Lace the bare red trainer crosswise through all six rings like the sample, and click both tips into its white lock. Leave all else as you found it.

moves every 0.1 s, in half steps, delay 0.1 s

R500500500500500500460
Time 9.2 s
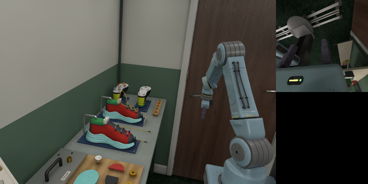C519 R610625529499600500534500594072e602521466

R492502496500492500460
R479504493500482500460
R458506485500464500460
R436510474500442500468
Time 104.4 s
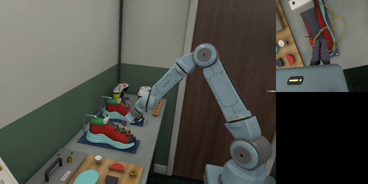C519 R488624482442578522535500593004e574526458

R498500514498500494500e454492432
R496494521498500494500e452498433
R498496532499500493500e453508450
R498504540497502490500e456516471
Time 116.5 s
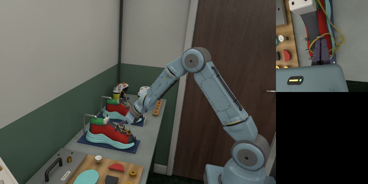C519 R484628485432573504515508599002e562529451

R493488501506500523500e493502495
R495488504505500519500e496500498
R494486502504500515500e499500498
R494488502503500510500
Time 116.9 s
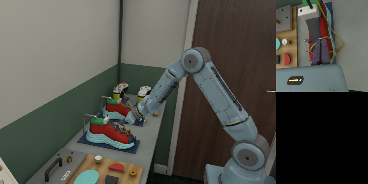C519 R483626485421561507514507599002e561529450

R498492501
hold
R500500500
hold
R499498498500500497500
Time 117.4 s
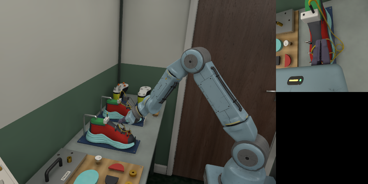C519 R483624485419559507513506599002e561528450

R498496494503498490500
R496492488504494482500
R492488483503494478500
R494488482501494476500
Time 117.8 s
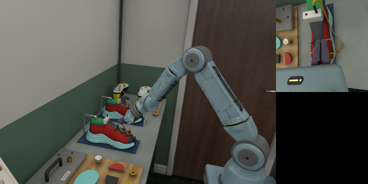C519 R482623483425566506511503599002e562527449

R488492479503496478500e494492477
R479496471503498478500e470496450
R469498458500498477500e455502434
R463504447499500476500e446510423
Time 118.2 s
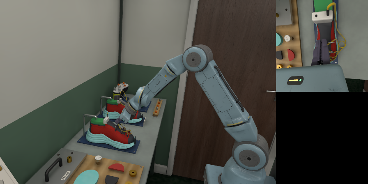C519 R478622478437578505508500600002e560525443

R462512439499502476500e441518416
R463530435498500481500e447526433
R472552438498500488500e455530459
R478566453500500487500
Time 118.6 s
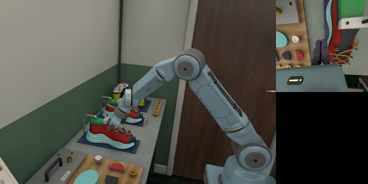C519 R471626465450586504508500600002e549529427

R481570464498498478500
R481564476498498471500
R484552490498498468500
R487550493498496468500
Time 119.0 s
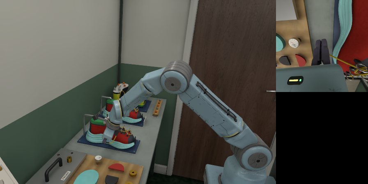C519 R467640458465594503507500600002e537540419

R486554496499496470500
R483552498498498478500
R479542499
R477528500499500498500
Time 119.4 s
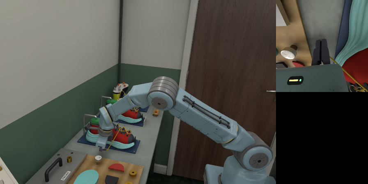C519 R463651457483599501505500600002e526554415

R476514501500500500510
R483504501500500500508
R493500501
hold
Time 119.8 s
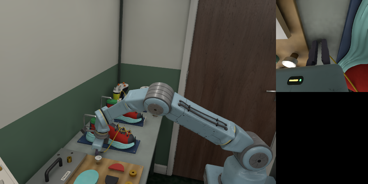C519 R459654457484599501505500600014e523560415

hold
R501492502
R502480503
R515474503501494492500
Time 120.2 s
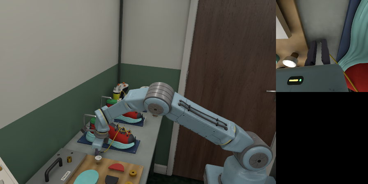C519 R459653457484599501505500600014e523560415

R533474500501488479500
R537480499500486477500
R530486499501488482500
R518492501500494487500
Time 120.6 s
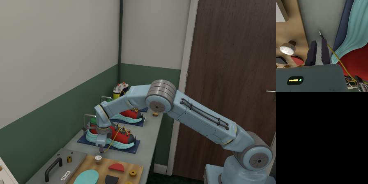C519 R465648458496600500497500600014e525558415

R506496498
hold
hold
hold
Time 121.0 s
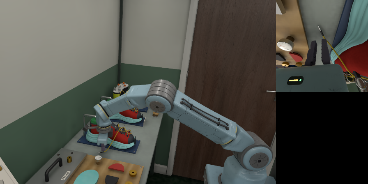C519 R467647457500600500495500600014e525557414

hold
hold
hold
R501510504500492500500
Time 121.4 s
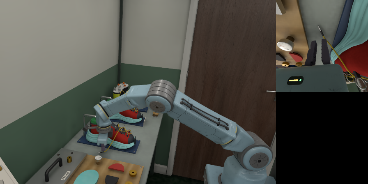C519 R467647457500600500495500600014e525557414

R503520508500482500500
R503528510500478500500
R503530510500478500500
R501524507500486500500
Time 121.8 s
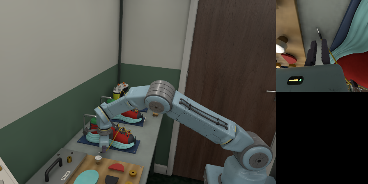C519 R467652459500600500483500598014e524559416

R500516503500494500486
R500506500
hold
hold
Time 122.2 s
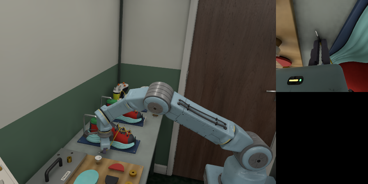C519 R467655460500600500478500598005e523561418

hold
hold
R500498500500502500500
R500488500500506500500
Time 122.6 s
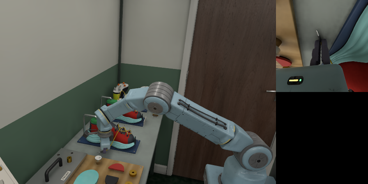C519 R467655460500600500478500598004e523561418

R502474499503510500500
R510452500506524498500
R518436501508538497500
R529434505509546495500
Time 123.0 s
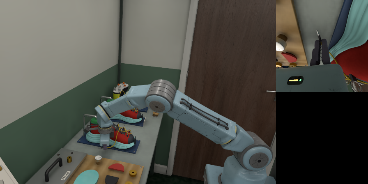C519 R469647460501600503492497600004e525558415

R541442506509550493500
R545448505511552491500
R545446505511554491500
R545446505511554491500
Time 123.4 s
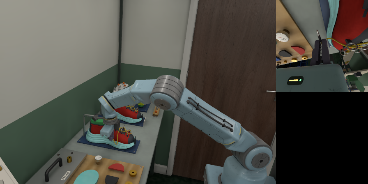C519 R477634461508599509529489595004e528551407

R543450509511552491500
R538464526509544493500
R528480542506532495500
R516502536503516498500
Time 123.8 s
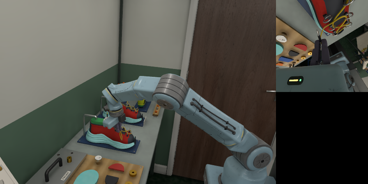C519 R486625465517598511559480578004e530548402

R506518518
R501516504500500500500
hold
hold
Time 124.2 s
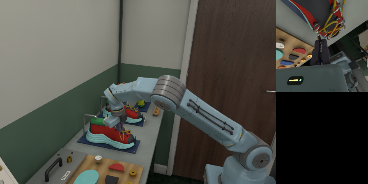C519 R487627469519598511563479575004e529550405

hold
R498500501493500491500
R497500502486500483500
R492502509491500489500
R489502509500500500500
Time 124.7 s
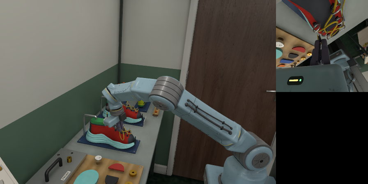C519 R487627469525597506561479576004e527553408

R487502510502498503500
R487502513502494503500
R490502513501486502500
R490500510501476502500
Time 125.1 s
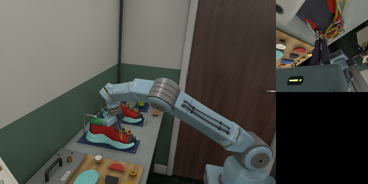C519 R485627471524597507560479577004e526555411

R492504509502470503500
R495506507502468506500
R497506505501470504500
R497504505501474502510
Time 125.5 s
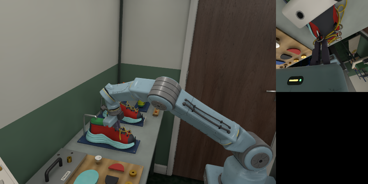C519 R483628473519597513543480588004e527553411

R498502504500484500508
hold
hold
R500498500
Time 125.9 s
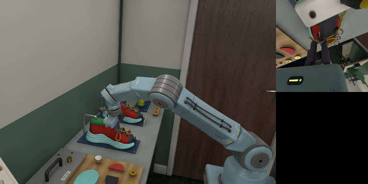C519 R483629474517597515532480593014e528552411

R500490500
R498480501501500502500
R498476497505500509500
R496476495506500518500
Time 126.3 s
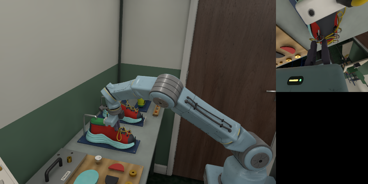C519 R482626474517597516532479592014e528551411

R495480497508500519500
R493488501506502518500
R494494502
hold
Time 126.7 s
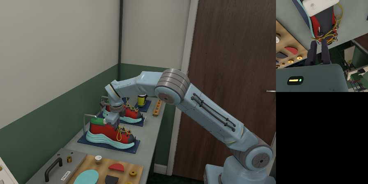C519 R481622473504598521535479591014e532545407

hold
hold
R491500502505510509500
R482500506508520517500e500500490
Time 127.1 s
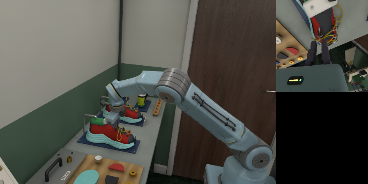C519 R481622474502598521537479591014e532545407

R481502508509524518500
R483506508509524518500
R489512506506514511500
R495518507502504503500
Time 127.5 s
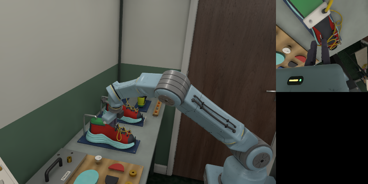C519 R477623475494596528554480581014e532546404

R498520507
R499520506
R499516506
R498512504
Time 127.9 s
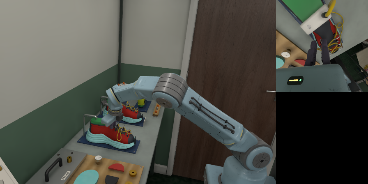C519 R477627477494596529555479581014e530548405

R498506501
R500506500500500500486
hold
hold
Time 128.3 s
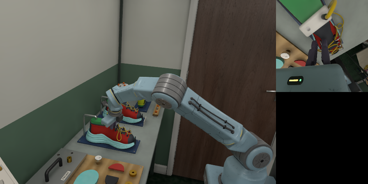C519 R476628477494596529555479581008e529549405

hold
hold
hold
hold
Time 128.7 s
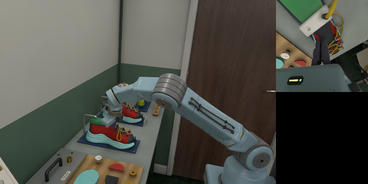C519 R476628477494596529555479581002e529549405

R498502501502498506500
R498496501507496515500
R496494501511492524500
R493492501514486530500
